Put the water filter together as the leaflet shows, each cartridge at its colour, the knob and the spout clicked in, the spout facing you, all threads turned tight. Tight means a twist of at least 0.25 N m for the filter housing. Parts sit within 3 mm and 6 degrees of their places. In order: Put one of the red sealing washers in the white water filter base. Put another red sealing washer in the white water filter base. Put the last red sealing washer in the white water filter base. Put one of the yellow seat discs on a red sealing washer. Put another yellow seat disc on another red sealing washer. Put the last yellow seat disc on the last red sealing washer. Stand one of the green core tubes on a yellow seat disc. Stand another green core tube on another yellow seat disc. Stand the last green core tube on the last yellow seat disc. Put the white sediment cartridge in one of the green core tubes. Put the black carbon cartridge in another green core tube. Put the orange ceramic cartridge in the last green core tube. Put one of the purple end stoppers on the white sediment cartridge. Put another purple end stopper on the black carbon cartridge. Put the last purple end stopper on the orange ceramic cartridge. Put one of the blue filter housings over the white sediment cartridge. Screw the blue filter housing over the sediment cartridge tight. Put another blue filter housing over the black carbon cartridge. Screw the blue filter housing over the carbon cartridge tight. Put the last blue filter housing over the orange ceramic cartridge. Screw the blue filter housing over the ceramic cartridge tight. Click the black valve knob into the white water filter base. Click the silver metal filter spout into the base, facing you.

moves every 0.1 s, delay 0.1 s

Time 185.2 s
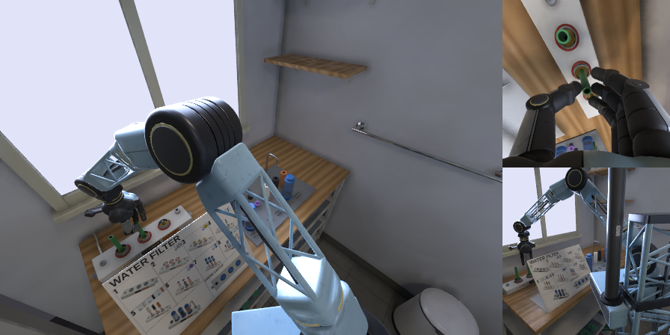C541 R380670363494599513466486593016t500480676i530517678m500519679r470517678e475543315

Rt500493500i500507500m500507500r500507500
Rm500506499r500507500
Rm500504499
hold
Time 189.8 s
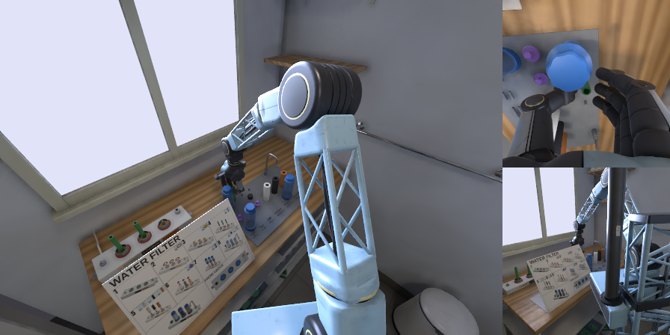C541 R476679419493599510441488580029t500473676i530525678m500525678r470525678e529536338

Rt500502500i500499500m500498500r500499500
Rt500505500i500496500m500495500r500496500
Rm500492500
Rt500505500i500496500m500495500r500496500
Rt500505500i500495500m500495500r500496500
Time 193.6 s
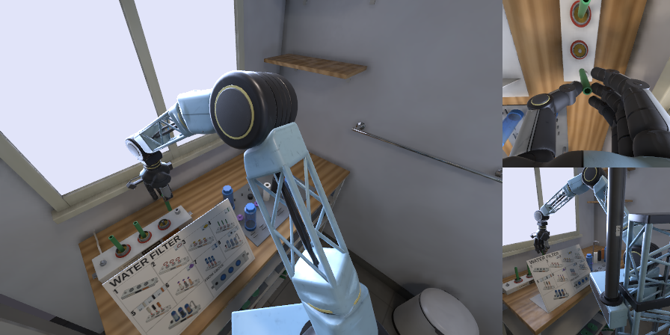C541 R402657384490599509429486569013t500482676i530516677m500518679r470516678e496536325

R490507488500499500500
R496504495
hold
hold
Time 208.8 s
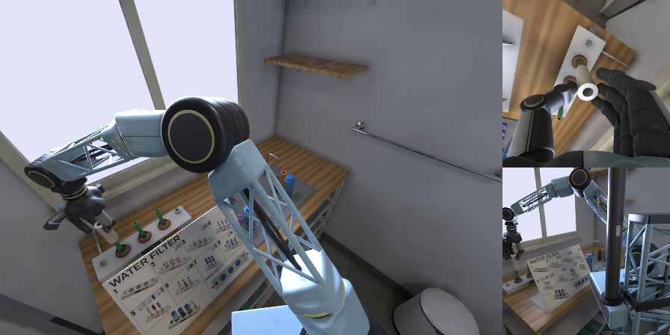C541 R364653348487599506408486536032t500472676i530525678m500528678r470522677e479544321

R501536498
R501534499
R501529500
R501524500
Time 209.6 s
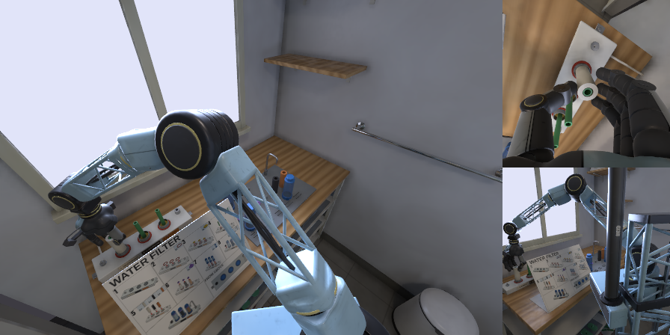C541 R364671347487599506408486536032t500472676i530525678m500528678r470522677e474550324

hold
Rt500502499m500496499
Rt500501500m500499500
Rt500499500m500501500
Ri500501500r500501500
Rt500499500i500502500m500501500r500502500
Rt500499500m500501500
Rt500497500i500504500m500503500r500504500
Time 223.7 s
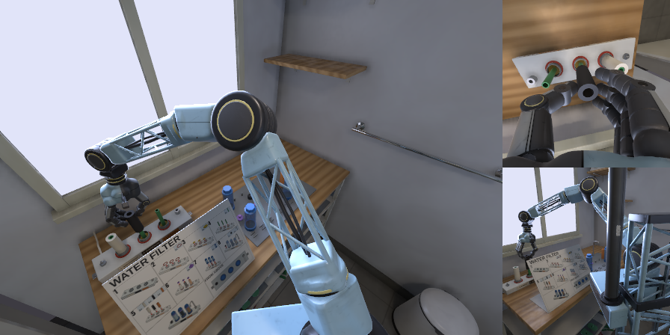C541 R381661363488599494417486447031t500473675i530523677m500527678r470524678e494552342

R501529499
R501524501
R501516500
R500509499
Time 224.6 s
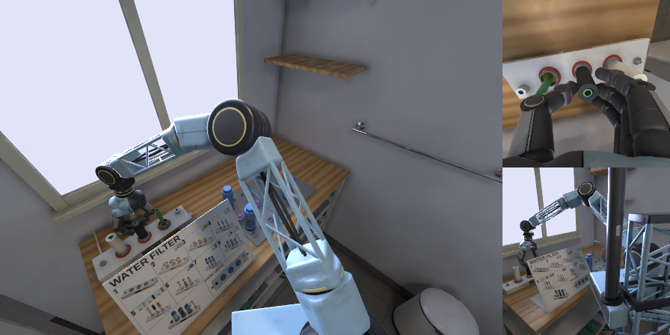C541 R381672363488599494417486447031t500473675i530523677m500527678r470524678e492556345

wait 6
Rt500501500m500498500
Rt500499500m500501500
Ri500501500r500501500
Rt500499500m500501500
Rt500499500i500502500m500501500r500502500
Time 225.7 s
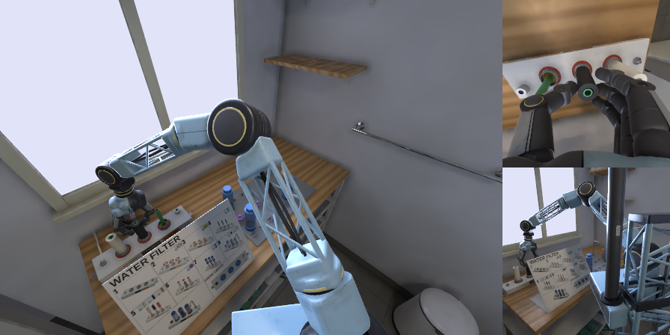C541 R381672363488599494417486447034t500472676i530524677m500529679r470525678e492556345

Rt500498500i500503500m500502500r500503500
Rt500494500i500506500m500505500r500507500
Rt500493500i500507501m500506500r500508500
Ri500506501m500503500
hold
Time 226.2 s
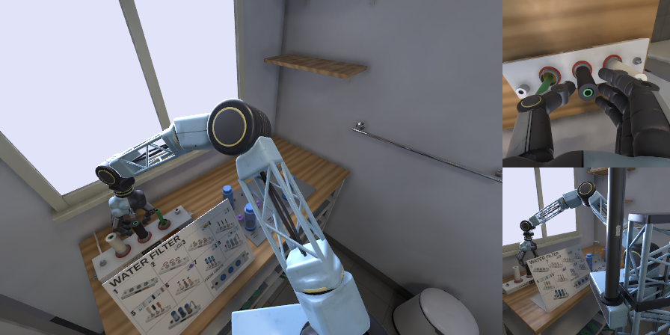C541 R381672363488599494417486447045t500466676i530531678m500534679r470532678e492556345

Ri500502500
hold
R501497500i500501500
R501492500
R503484501
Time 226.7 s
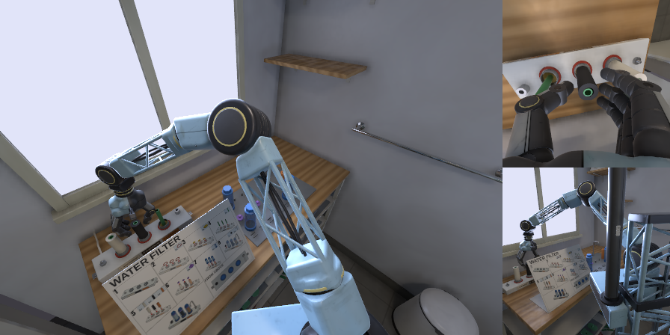C541 R381671363488599494417486447046t500465676i530533678m500534679r470533678e492555345

R507477502
R518474506
R531475510
R545481514
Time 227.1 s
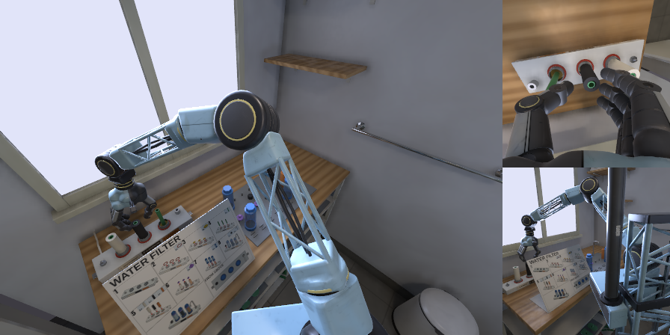C541 R386662365487599494417486446046t500465676i530533678m500534679r470533678e496551343

R556487518499501500500e546479500
R562492521e549481500
R565495523e548483498
R564497523e545484496
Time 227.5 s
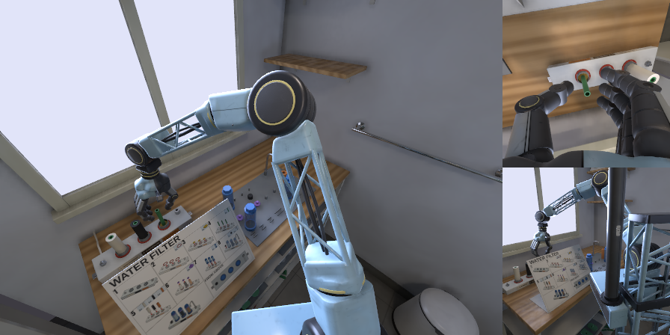C541 R408657372487599494416486447046t500465676i530533678m500534679r470533678e514542342

R563498525e543486495
R563498527e542489495
R563499527e541491495
R563499528500501499500e539493495
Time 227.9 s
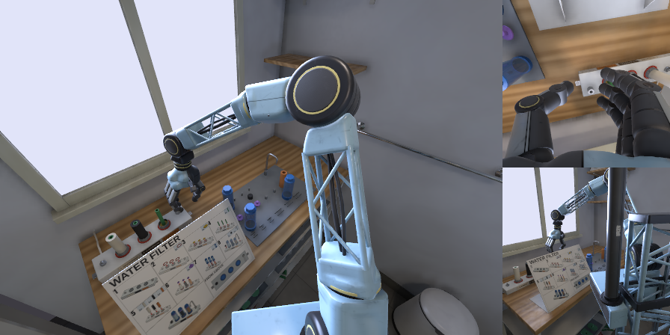C541 R437656383487599494416486447046t500465676i530533678m500534679r470533678e536535338

R562500528
R561500529
R561500531
R561500532
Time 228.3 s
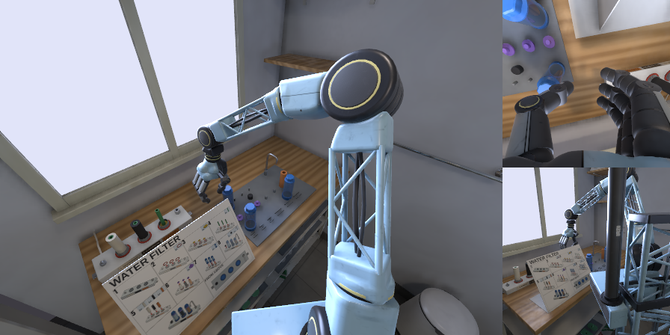C541 R459656393487599494416486448046t500465676i530533678m500534679r470533678e548533337

R560500532
R559500533
R559500535500501499500
R559501536
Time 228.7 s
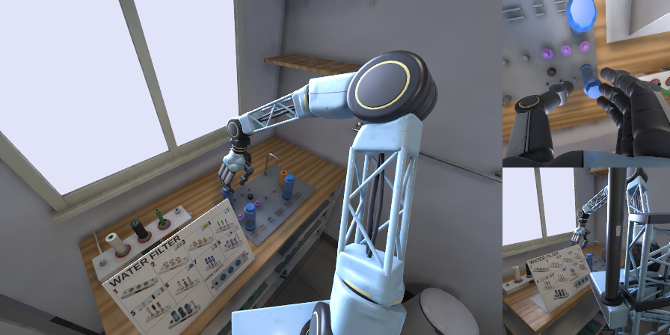C541 R487656407487599494416486448046t500465676i530533678m500534679r470533678e564534336

R558502536
R556503537
R556505538e526517511
R555508538e526520514
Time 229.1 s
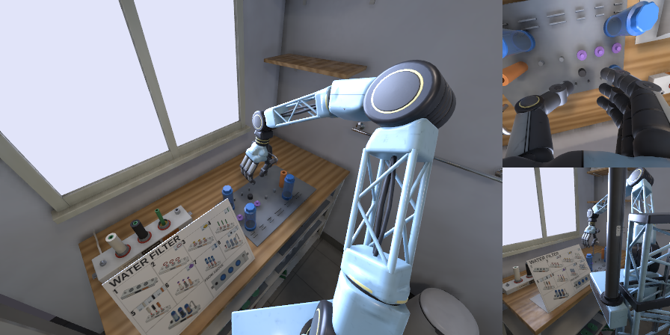C541 R508657420488599494415486449046t500465676i530533678m500534679r470533678e572538337

R555511539500501499500
R553514539
R551517539
R546519535
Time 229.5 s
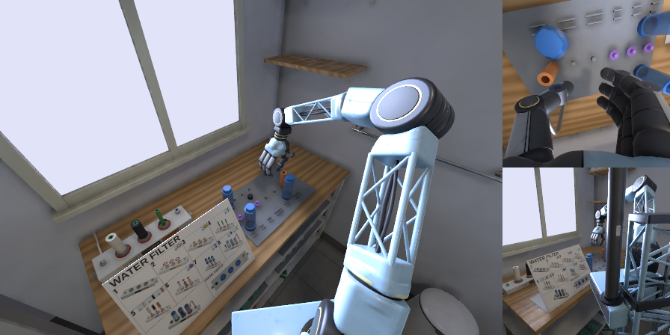C541 R530662436488599493415486449046t500465676i530533678m500534679r470533678e582547344

R538519530
R525516521
R515512513
R506507506
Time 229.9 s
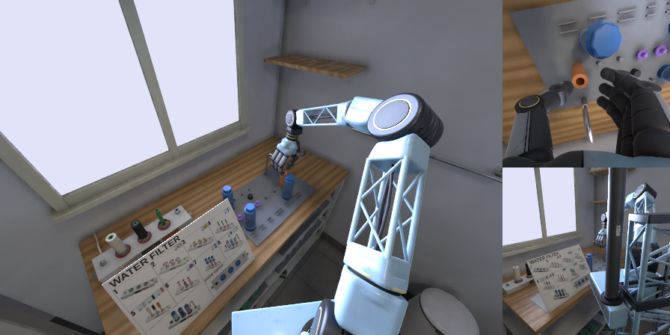C541 R544669446488599493415486449046t500465676i530533678m500534679r470533678e588557350

R502503502
hold
hold
hold
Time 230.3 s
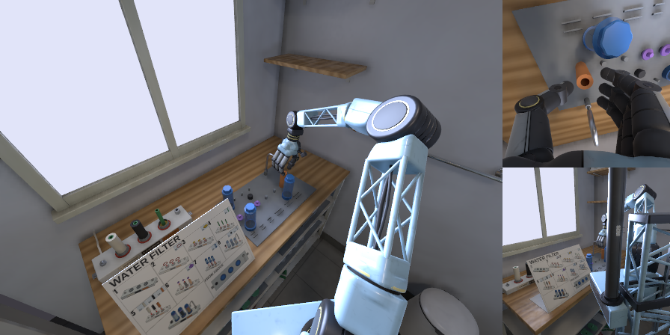C541 R545670448488599494415487449046t500465676i530533678m500534679r470533678e588558351

hold
R499506499
R499512499
R499520500
R500522501
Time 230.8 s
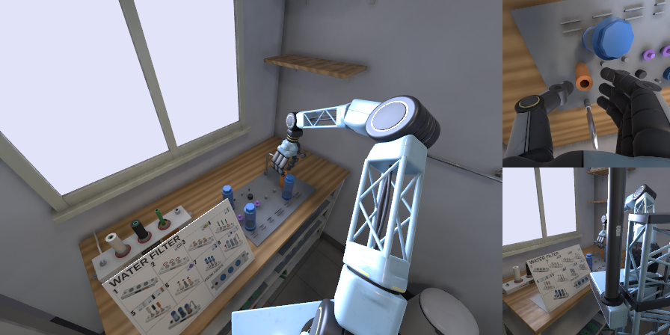C541 R545672447488599494415487449046t500465676i530533678m500534679r470533678e588559352

R500518500
R500510499
R500504499
hold
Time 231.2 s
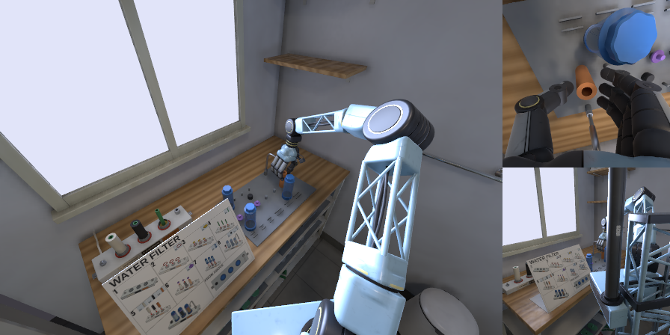C541 R545680447488599494415487449046t500465676i530533678m500534679r470533678e589562354

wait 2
Rt500501500i500498500m500497499r500499500
Rt500505500i500495500m500494499r500495500
Rt500508500i500492500m500490499r500492500
Rt500510500i500495500m500495500r500494500
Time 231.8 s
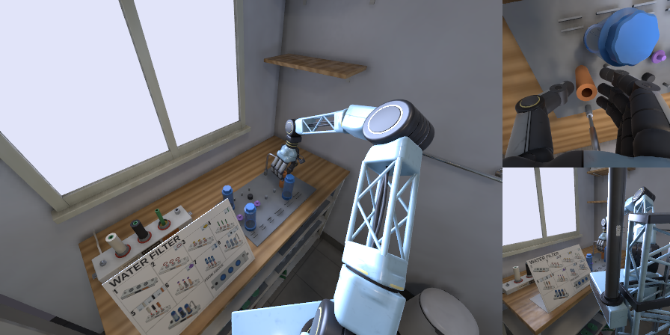C541 R545680447488599494415487449040t500467676i530530678m500530678r470531678e589562354

Rt500505500i500495500m500496500r500495500
Rt500499500i500496500m500501500r500495500
Rt500501500i500499500m500498500r500499500
Rt500503499m500497499
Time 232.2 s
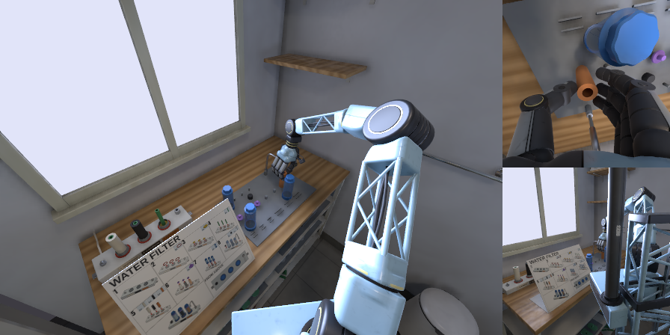C541 R545680447488599494415487449032t500472676i530524678m500527678r470524678e589562354

Rt500505499i500499500r500500499
R500498500r500499500
R500494500m500497500
R500484500m500496499
R500477500m500495499e500492494
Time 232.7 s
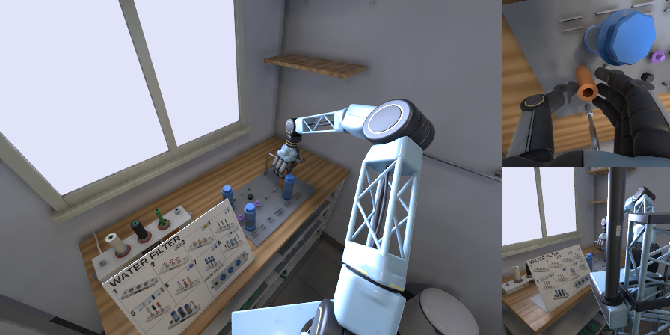C541 R545677447488599494415487449031t500473676i530523678m500527678r470524678e588561353

R500476500e500492494
R500480500e500494495
R500488500
hold
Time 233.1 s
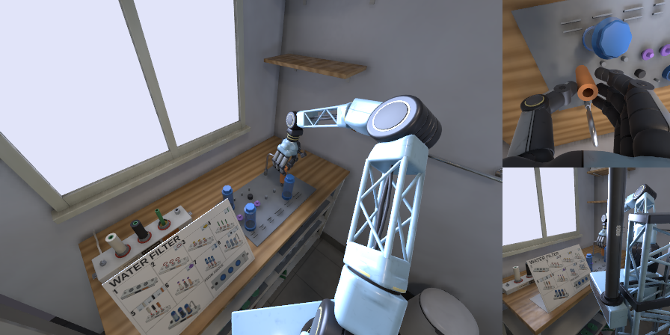C541 R545670447488599494415487449031t500473676i530523678m500527678r470524678e589558351

hold
hold
hold
R495494499
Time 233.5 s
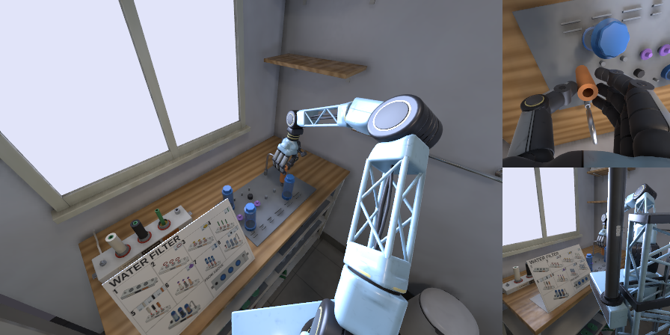C541 R545669447488599494415487449031t500473676i530523678m500527678r470524678e589558351

R488488498500499500500
R477478495
R467470493500498500500
R458462490500497500500
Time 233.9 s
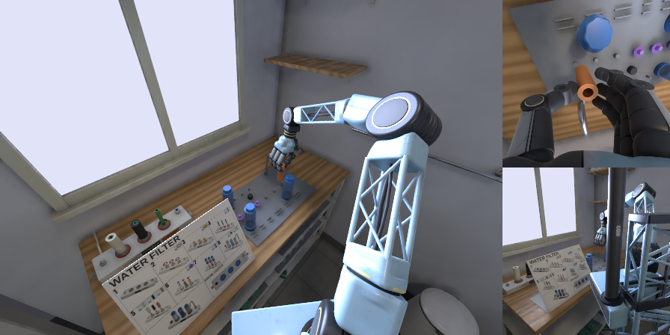C541 R537662446488599494416487448031t500473676i530523678m500527678r470524678e584554349

R451460488499496500500
R446461487499496500500
R443465485500496500500
R441471483500496500500e475489497
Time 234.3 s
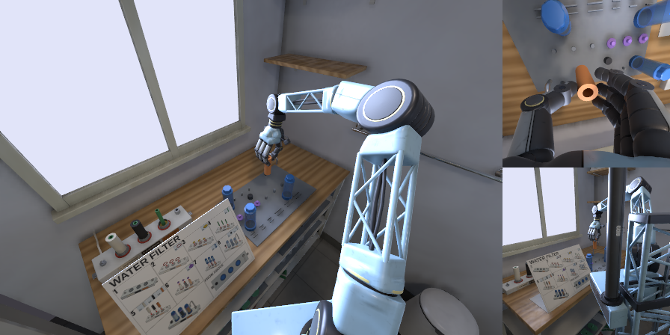C541 R516646441489599493418487444031t500473676i530523678m500527678r470524678e574547347

R439477481500496500500
R437485480499496501500
R436490478499496501500
R436494476500495501500
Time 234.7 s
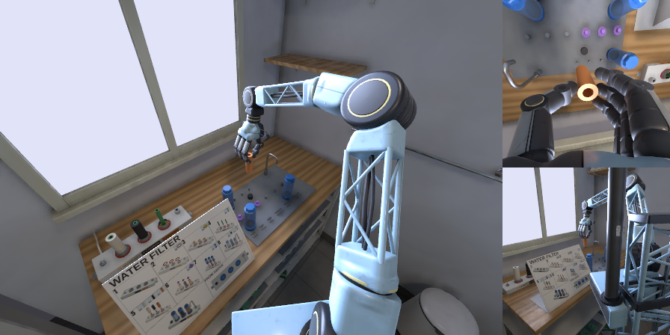C541 R493639434489599492421487440031t500473676i530523678m500527678r470524678e566544347

R436497475500495500500
R437499474500495500500
R437499473500496501500e471503506
R438500471500496501500
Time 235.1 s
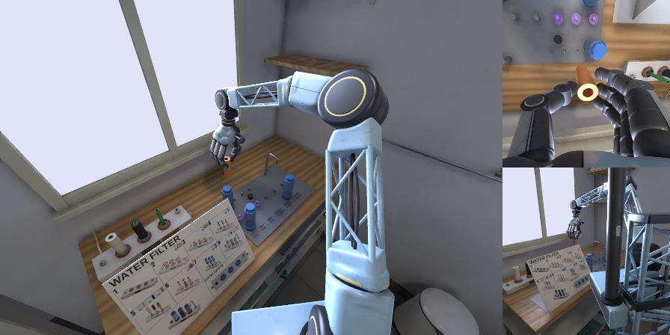C541 R467638424490599491426487434031t500473676i530523678m500527678r470524678e553543348

R439500470499496501500
R439500469499495500500
R440499468500495500500
R440499466500495501500
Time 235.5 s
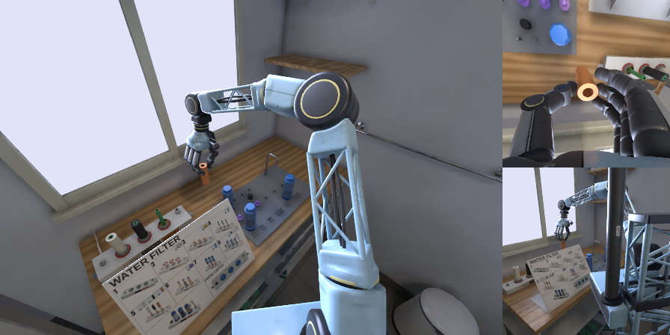C541 R439638411491599490431486429031t500473676i530523678m500527678r470524678e536545350

R441499465500496501500
R442501464500496501500
R443500463500496501500e465508500
R444500462500495501500
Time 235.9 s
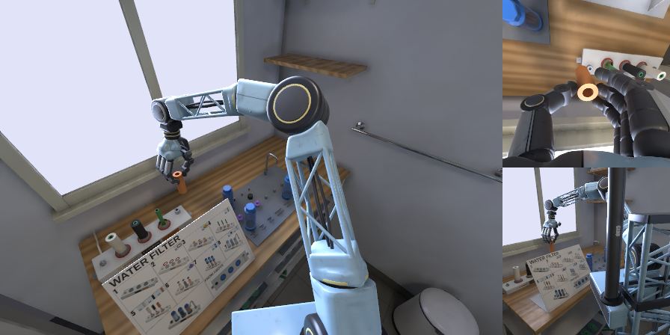C541 R415638396491599489435486425031t500473676i530523678m500527678r470524678e521548350

R446501463500495501500
R453503467500496501500
R463504473
R477505483500498501500
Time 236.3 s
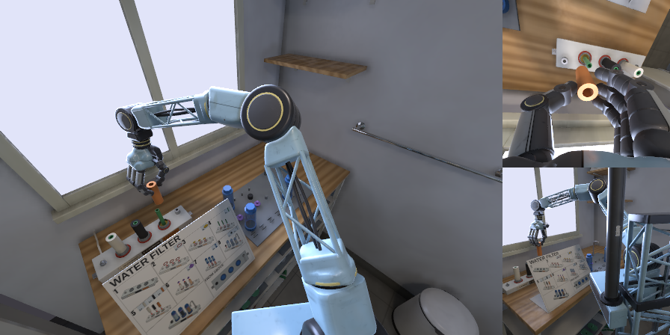C541 R395640383491599489439485422031t500473676i530523678m500527678r470524678e507552349

R487505490
R495502496
hold
hold
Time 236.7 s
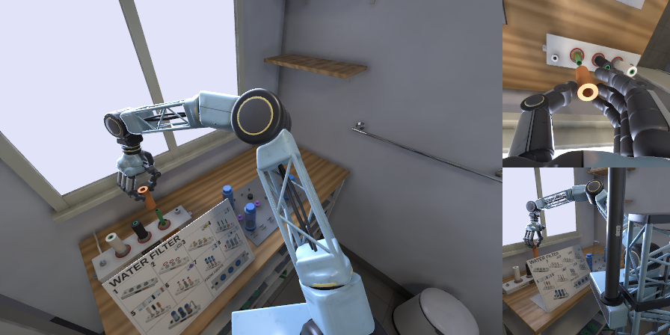C541 R392641381491599488440485421031t500473676i530523678m500527678r470524678e504553349

hold
R510503497
R518507494
R518507495
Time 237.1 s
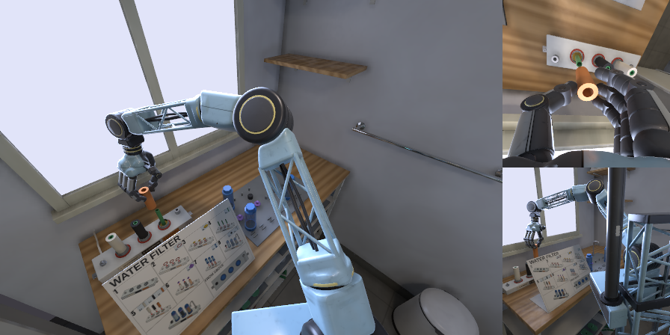C541 R395642379490599489440485421031t500473676i530523678m500527678r470524678e508551348

R509506498500500501500
R501507500
R499506500
R498506500
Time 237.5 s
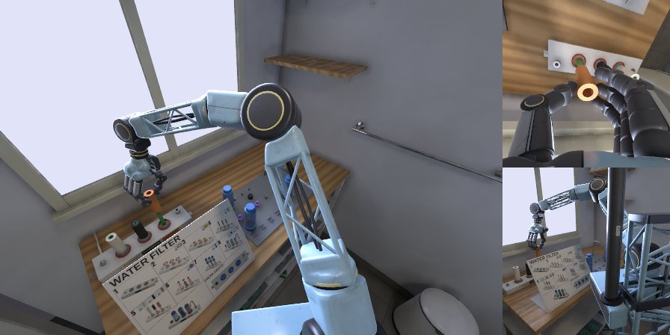C541 R397645379490599489440485421031t500473676i530523678m500527678r470524678e510550348

R498506500
R499506501
R500505501
R501503500
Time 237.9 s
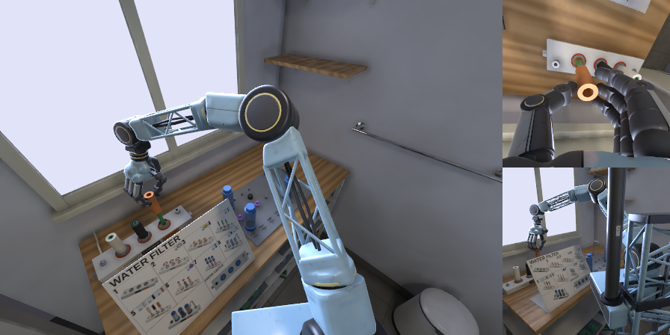C541 R396648379490599489440485421031t500473676i530523678m500527678r470524678e508551349

hold
hold
R500500500
hold
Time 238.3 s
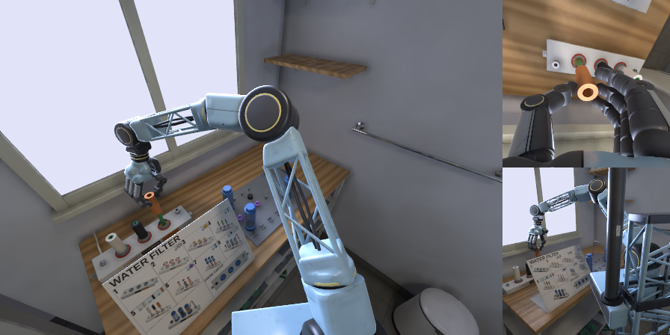C541 R396648379490599489440485421031t500473676i530523678m500527678r470524678e509551349

hold
hold
hold
R500506500
